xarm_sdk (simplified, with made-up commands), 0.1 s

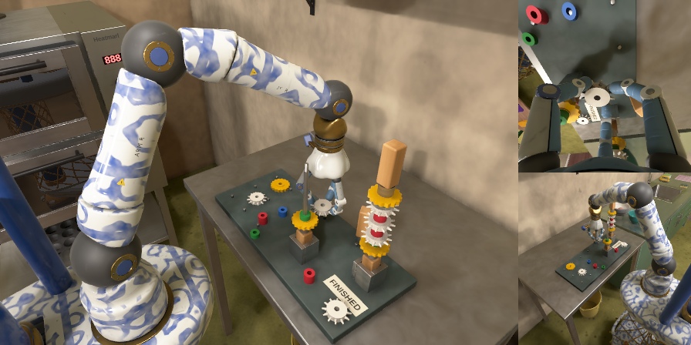R 519 -34 134, 1 0 -100, 75 -66 0, 38, tips 0 -30 146, 15 9 142, -27 20 146. Base. Camera 94 -488 661, 40 71 -58, 85 -52 -5
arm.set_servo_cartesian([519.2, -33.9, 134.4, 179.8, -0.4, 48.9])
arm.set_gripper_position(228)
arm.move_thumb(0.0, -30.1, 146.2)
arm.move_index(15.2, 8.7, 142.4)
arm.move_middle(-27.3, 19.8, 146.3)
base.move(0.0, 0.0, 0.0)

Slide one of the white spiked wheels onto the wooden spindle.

arm.set_servo_cartesian([512.7, -32.3, 184.1, 180.1, 0.0, 54.9])
arm.set_gripper_position(140)
arm.move_thumb(0.0, -20.4, 143.3)
arm.move_index(15.0, 8.7, 141.9)
arm.move_middle(-18.2, 6.9, 142.3)
base.move(-0.2, 0.0, 0.0)
